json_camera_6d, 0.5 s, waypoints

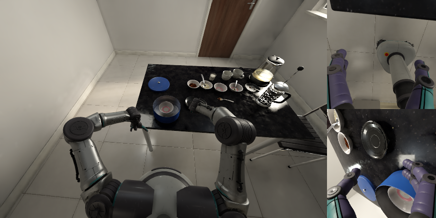R 195 -20 709, 18 -4 98, -21 97 7, 54, tips 0 -33 96, 8 32 97, -8 32 97. L -153 131 687, 0 60 80, 100 6 -4, 83, tips 0 50 96, 8 -49 97, -8 -49 97. Camera 693, 0 -60 -80
{"right": {"position": [0.195, -0.020, 0.709], "rotation": [0.961, 0.222, -0.164, -0.213, 0.974, 0.075], "gripper": 0.054, "thumb": [0.000, -0.033, 0.096], "index": [0.008, 0.032, 0.097], "middle": [-0.008, 0.032, 0.097]}, "left": {"position": [-0.153, 0.131, 0.687], "rotation": [0.075, -0.799, 0.596, 0.997, 0.060, -0.045], "gripper": 0.083, "thumb": [0.000, 0.050, 0.096], "index": [0.008, -0.049, 0.097], "middle": [-0.008, -0.049, 0.097]}}

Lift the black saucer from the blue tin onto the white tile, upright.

{"done": true}
